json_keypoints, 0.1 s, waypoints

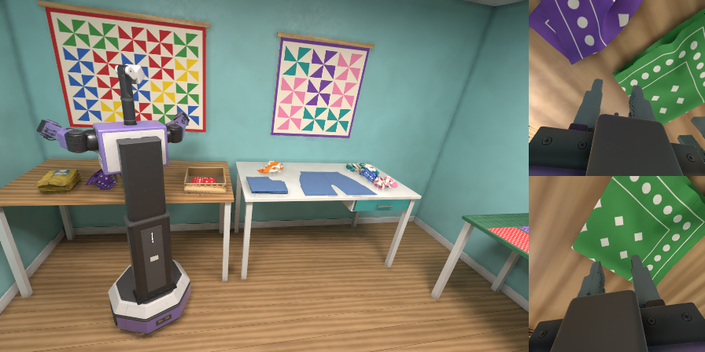R 378 -113 79, 5 4 -100, 95 30 6, 37. L 390 40 68, 7 -14 -99, 29 -95 16, 37. Base. Camera -1475 319 881, 70 -60 -39, -62 -78 9
{"right": {"points": [372.4, -117.9, 198.4, 350.5, -121.4, 77.0, 405.1, -104.2, 80.2]}, "left": {"points": [381.8, 57.1, 186.0, 398.4, 12.9, 72.0, 382.0, 67.1, 63.0]}, "base": [0.0, 0.0, 0.000]}

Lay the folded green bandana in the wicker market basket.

{"right": {"points": [334.4, -118.8, 185.5, 308.7, -123.4, 64.7, 365.2, -105.5, 66.6]}, "left": {"points": [382.5, 48.9, 181.0, 398.5, 5.6, 66.6, 381.8, 59.8, 58.1]}}
